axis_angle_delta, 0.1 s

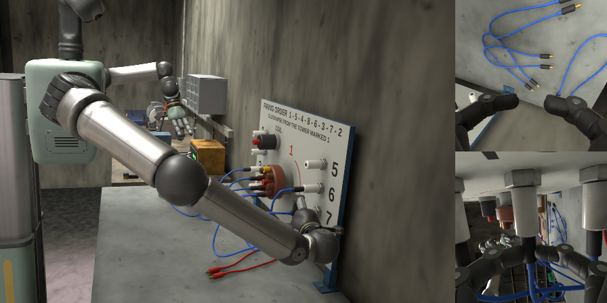R 652 -268 193, 19 98 -8, 0 -8 -100, 9, tips 0 -16 130, 23 100 132, 0 11 132, -23 104 128. L 444 426 254, 20 -34 -92, 1 94 -35, 24, tips 0 22 129, 23 -102 129, 0 -20 130, -23 -101 131. Base. Camera 175 -1183 602, 28 93 -23, 96 -27 6

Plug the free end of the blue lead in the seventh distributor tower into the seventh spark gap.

right position: 0.0 0.1 0.1; rotation: -0.15 -0.95 -0.28 0.1; gripper: 1.1; thumb: 0.0 0.0 0.0; index: 0.0 0.0 0.0; middle: 0.0 0.1 0.0; ring: 0.0 0.0 0.0
left position: -0.1 0.0 0.0; gripper: 2.4; thumb: 0.0 0.0 0.0; index: 0.0 0.0 0.0; middle: 0.0 0.0 0.0; ring: 0.0 -0.3 -0.3
